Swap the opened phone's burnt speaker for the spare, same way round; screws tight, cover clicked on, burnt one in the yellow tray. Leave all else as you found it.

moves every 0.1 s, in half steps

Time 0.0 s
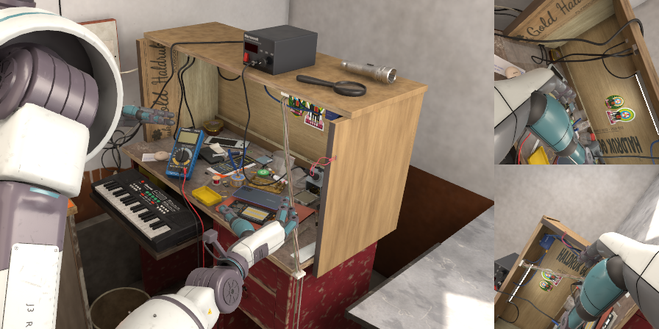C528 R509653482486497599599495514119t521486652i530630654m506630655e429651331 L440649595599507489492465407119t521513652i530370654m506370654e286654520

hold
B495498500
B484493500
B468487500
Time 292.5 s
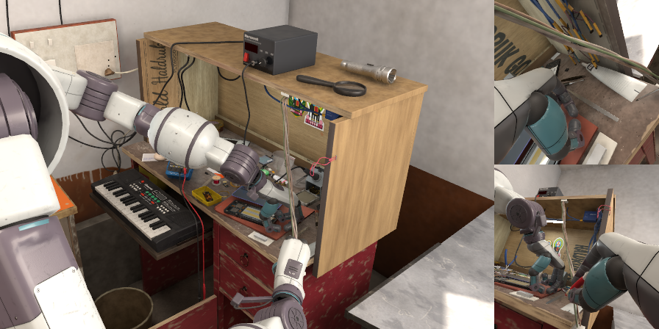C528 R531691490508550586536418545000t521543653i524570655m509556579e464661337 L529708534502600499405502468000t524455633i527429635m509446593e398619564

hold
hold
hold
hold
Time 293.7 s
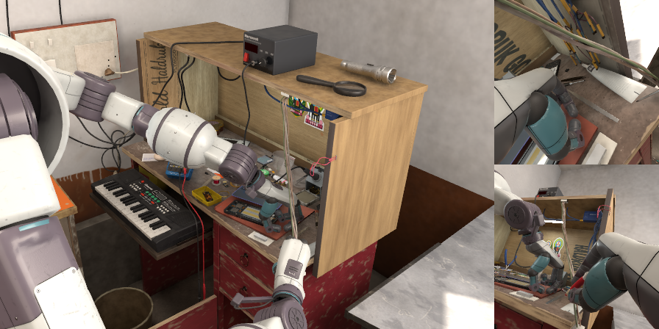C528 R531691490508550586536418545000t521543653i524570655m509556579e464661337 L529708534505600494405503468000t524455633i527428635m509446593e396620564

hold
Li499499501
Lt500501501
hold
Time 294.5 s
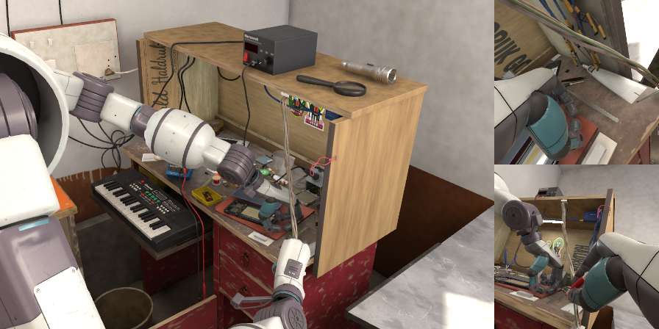C528 R531691490508550586536418545000t521543653i524570655m509556579e464661337 L529708534506600493405504468000t524455633i527428635m509446593e395620564

hold
hold
Lt501501502
hold
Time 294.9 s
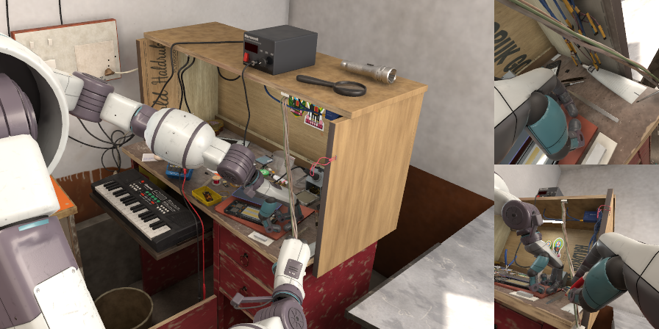C528 R531691490508550586536418545000t521543653i524570655m509556579e464661337 L529708534506600493405504468000t524455633i527428636m509446593e395620564

Lt501502502
hold
L500506500498500501500
L502506499496500501500
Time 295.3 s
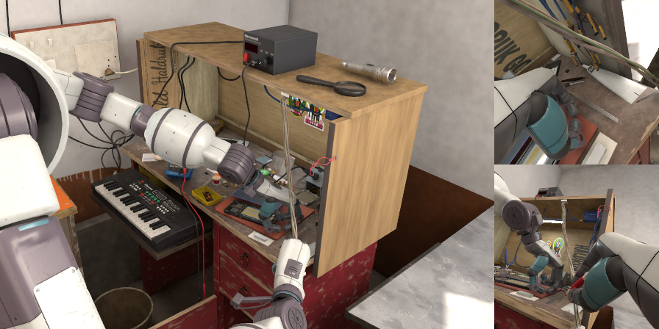C528 R531691490508550586536418545000t521543653i524570655m509556579e464661337 L529708534506600492405503468000t524455633i527428636m509446593e395620564

L502506499491500501500
L502506499493500500500
Li500499500
hold
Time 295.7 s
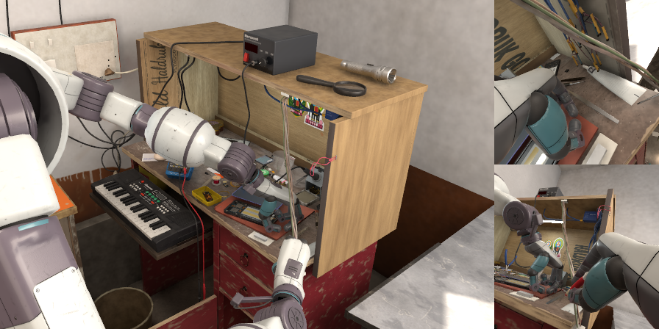C528 R531691490508550586536418545000t521543653i524570655m509556579e464661337 L529708534506599489405502468000t524455633i527428636m509446593e395620565

Lt501502501
hold
Li500501500
L501506497
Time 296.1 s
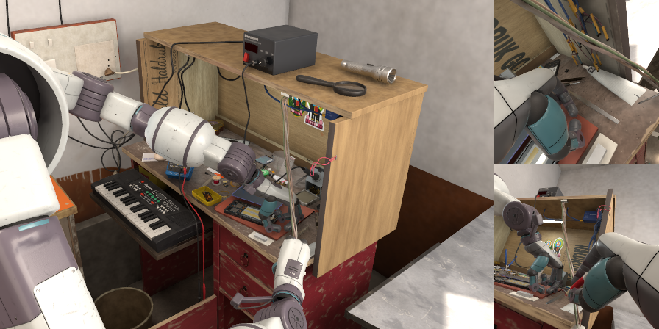C528 R531691490508550586536418545000t521543653i524570655m509556579e464661337 L529708534506599489405502468000t524455633i527428636m509446593e395620565

Lt501502502
hold
hold
hold
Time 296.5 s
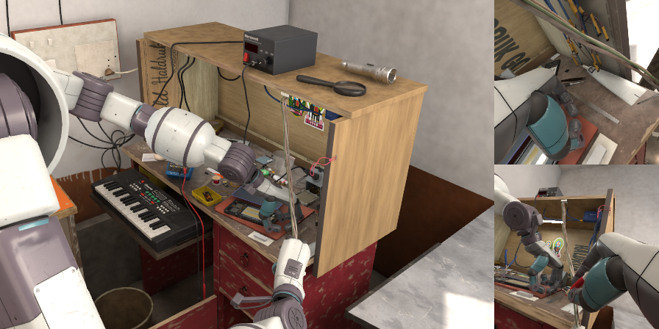C528 R531690490508550586536418545000t521543653i524570655m509556579e464661337 L529708534506599489405502468000t524455633i527428636m509446593e395620565

Li500501499
Lt501497501i501505500
Lt500496500
Li500505500
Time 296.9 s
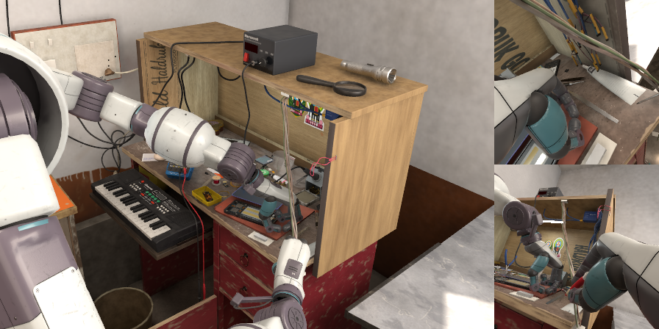C528 R531690490508550586536418545000t521543653i524570655m509556579e464661337 L529708534506599489405502468000t524453633i528432636m509446593e395620565

Lt500496500i500503500
hold
Lt500496500
Lt501500499i501502499m500500499
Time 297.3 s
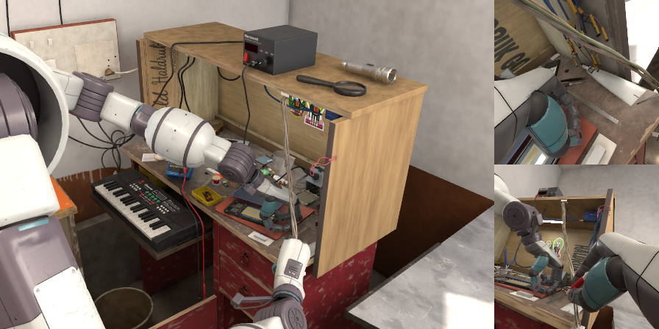C528 R531690490508550586536418545000t521543653i524570655m509556579e464661337 L529708534506599489405502468000t524451633i528434636m509446593e395620565

Lt501498498i501504497m500500496
Lt501497498i501505497
Li500504498m500500496
Lm500500496
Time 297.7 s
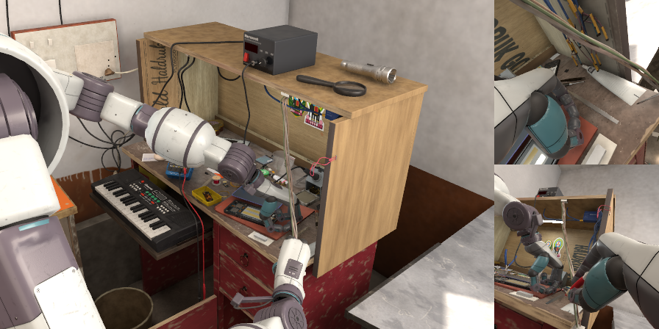C528 R531690490508550586536418545000t521543653i524570655m509556579e464661337 L529708534506599489405502468000t524452632i528434635m509445588e395620564

Lm500500496
Lm500500496
hold
Lm500500496
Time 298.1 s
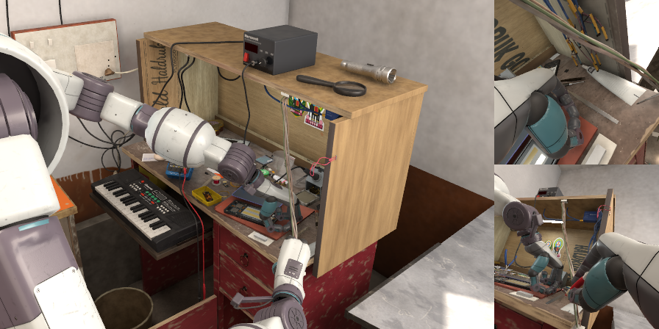C528 R531690490508550586536418545000t521543653i524570655m509556579e464661337 L529708534506599489405502468000t524452632i528434635m509445583e395620564

hold
Lm500500496
hold
hold
hold
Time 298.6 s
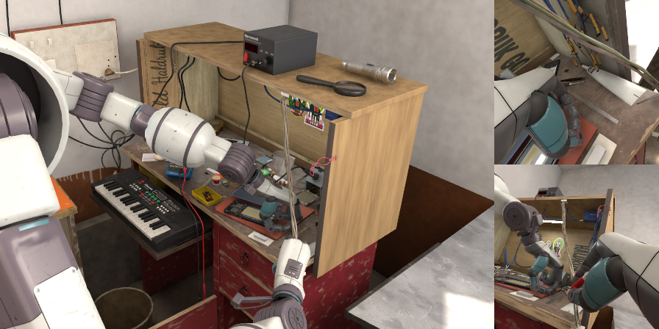C528 R531690490508550586536418545000t521543653i524570655m509556579e464661337 L529708534506599489405502468000t524452632i528434635m509445579e395620564

L499502498
L499500498
L500498500
Lt501497499i501504499m500499500
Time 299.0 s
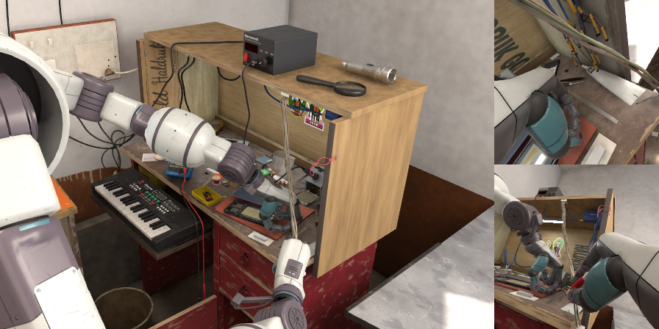C528 R531691490508550586536418545000t521543653i524570655m509556579e464661337 L529708534506599489405502468000t524452633i528434635m509445579e395620565

L500496500t501498499i501502499m500499501
L500494500i500502499m500500503
L500494500t500499499m500501504
Lm500501504
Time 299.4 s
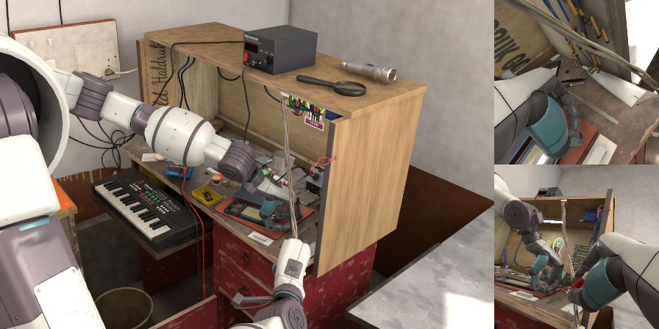C528 R531690490508550586536418545000t521543653i524570655m509556579e464661337 L529707534506599489405502468000t524452633i528434635m509445582e395620565

hold
Lm500500502
hold
hold
L499500503
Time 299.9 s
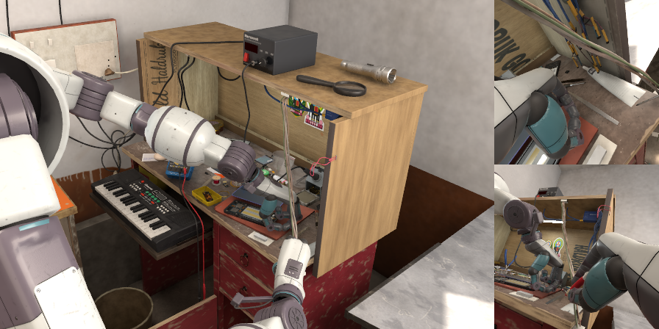C528 R531690490508550586536418545000t521543653i524570655m509556579e464661337 L529707534506599489405502468000t524452633i528434635m509446585e395620565

L496500505
L494500509e497490507
L492500510
L494500513
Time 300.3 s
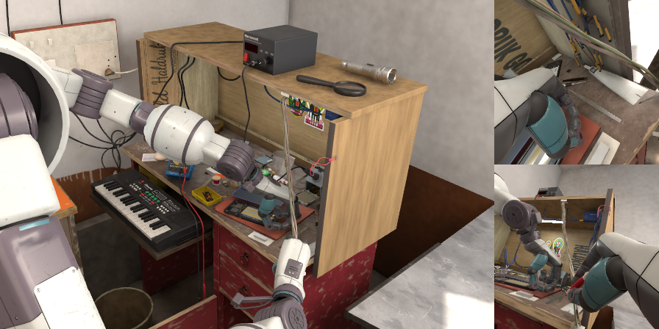C528 R531690490508550586536418545000t521543653i524570655m509556579e464661337 L528706535506599489405502468000t524452633i528434635m509446585e394618566

L493504512
L495502508
hold
hold
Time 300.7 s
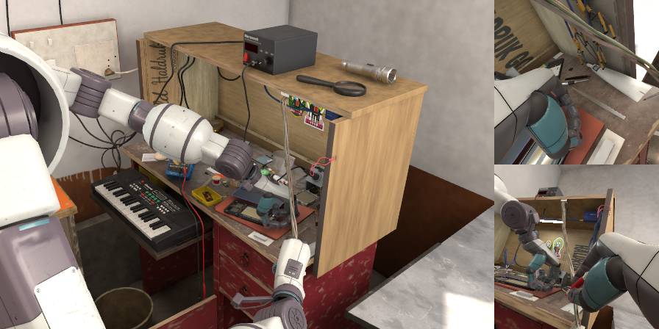C528 R531691490508550586536418545000t521543653i524570655m509556579e464661337 L527707537506599489405502468000t524452633i528434635m509446585e393618566

hold
L499494498
L499488498503502501500
L498488497514510503500
L498494494525516505500
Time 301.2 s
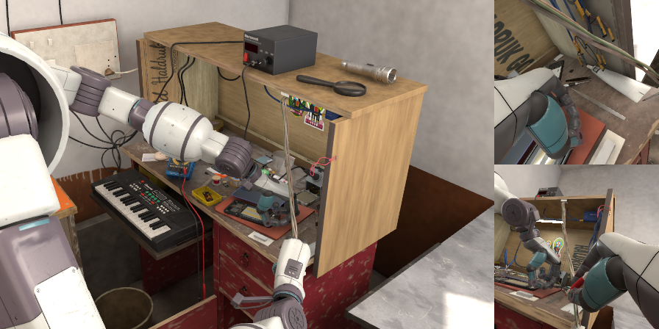C528 R531691490508550586536418545000t521543653i524570655m509556579e464661337 L527705537506599490405503469000t524452633i528434635m509446585e393617567

L500498488530520506500
L500496488532520505500
L498496489533520507500
L496498491532518508500e527480497
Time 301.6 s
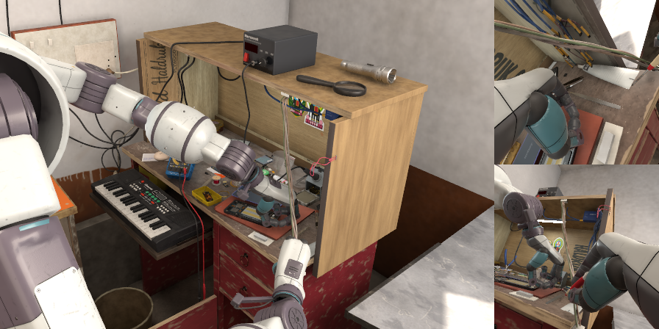C528 R531691490508550586536418545000t521543653i524570655m509556579e464661337 L526704536502599514401504486000t524452633i528434635m509446585e398614566

L498498489530518506500e527480497
L497498492532520505500e526482495
L497500488532520505500
L497498488532518505500
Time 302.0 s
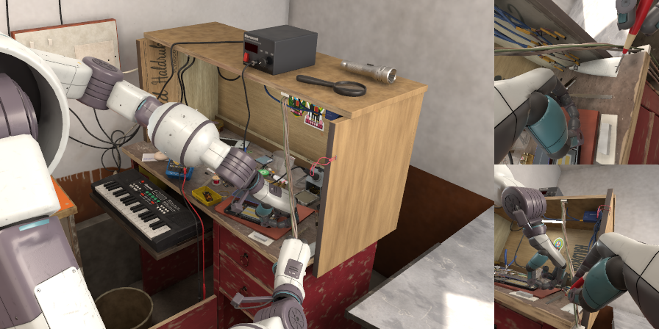C528 R531690490508550586536418545000t521543653i524570655m509556579e464661337 L526704535502593536400502500000t524452633i528434635m509446585e402611565

L495502489533516503500
L495504492535514499500
L493506490536514496500
L495504489534514494500
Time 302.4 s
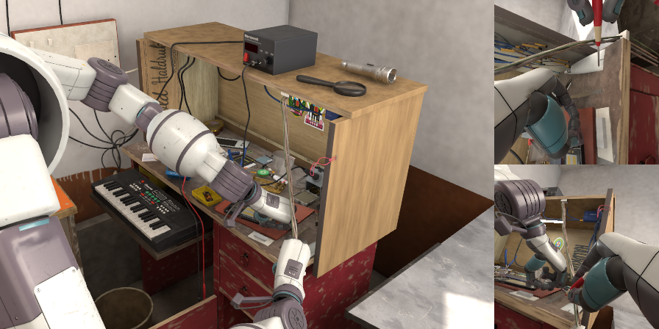C528 R531691490508550586536418545000t521543653i524570655m509556579e464661337 L525704534506584554400501510000t524452633i528435635m509446585e405611563

L495504492534514494500e512506490
L495506492536514493500e514506489
L497504492536514493500e515508486
L496506491534514494500t500498500e514512484
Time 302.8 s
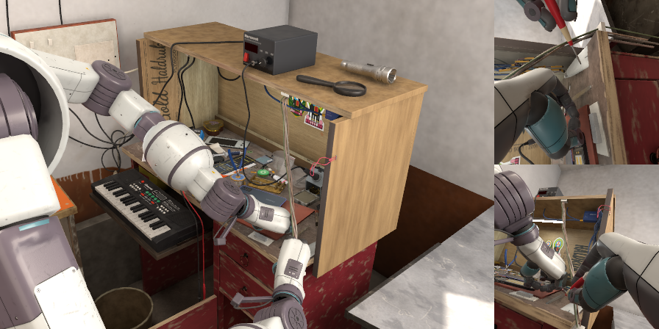C528 R531691490508550586536418545000t521543653i524570655m509556579e464661337 L524704533517566573402502522000t524452633i528435635m509446585e408613561

L496506493534514494500e514510484
L493508493533512495500
L496506493524508496500
hold
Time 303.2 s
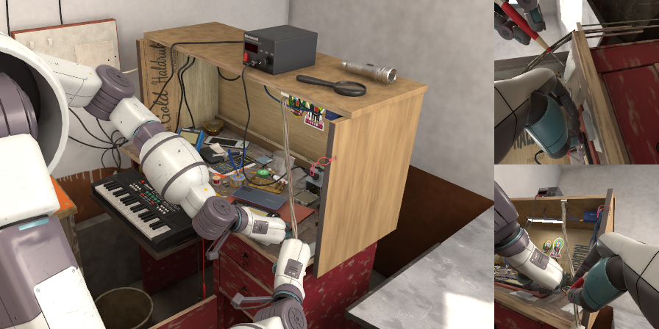C528 R531691490508550586536418545000t521543653i524570655m509556579e464661338 L524704532526548584405500530000t524452633i528434635m509446585e410615558

L500504500
L501504502
L500506500500500500500
hold
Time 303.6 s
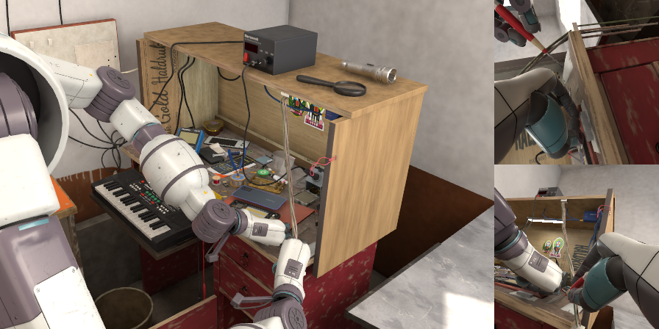C528 R531691490508550586536418545000t521543653i524570655m509556579e464661337 L524705532526547584405500530000t524452633i528434635m509446585e410616558

hold
hold
Lt500499500i500499500m500500503
Lt500501500i500498500
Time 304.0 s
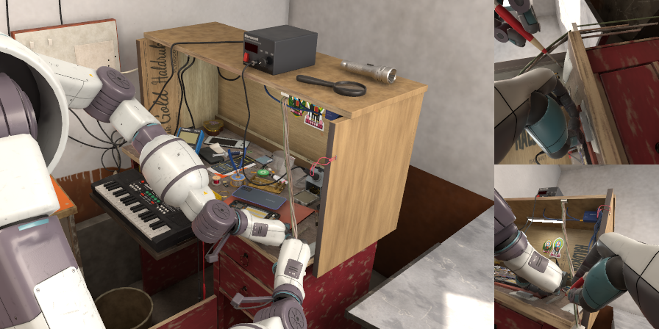C528 R531691490508550586536418545000t521543653i524570655m509556579e464661338 L524705532526547584405500530000t524452633i528434635m509446585e410616558

L500500500t500503500i499496500
L500500500t500504500i499496500m500500503
Lt500504500i499496500
Lt500503500i499497500m500500503
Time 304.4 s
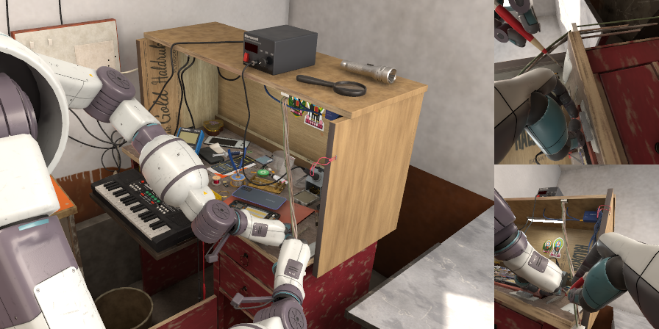C528 R531691490508550586536418545000t521543653i524570655m509556579e464661337 L524705532526547584405500530000t524455633i527430635m509446589e410616558

Lt500501500
Lt500499500i500499500
Lt500499500m500500501
Lm499500502
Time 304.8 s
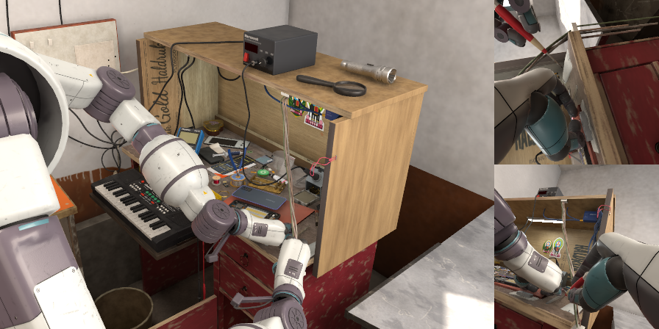C528 R531691490508550586536418545000t521543653i524570655m509556579e464661337 L524705532526547584405500530000t524456633i527428635m509446591e410616558

hold
Lm500500501
hold
hold
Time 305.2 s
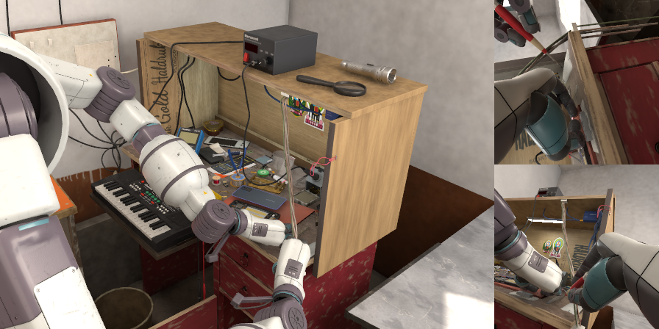C528 R531691490508550586536418545000t521543653i524570655m509556579e464661337 L524705532526547584405500530000t524456633i527428635m509446593e410616558

L500490500
L499476506499500498500
L500462529495504492500
L501456549489508483500e454470547
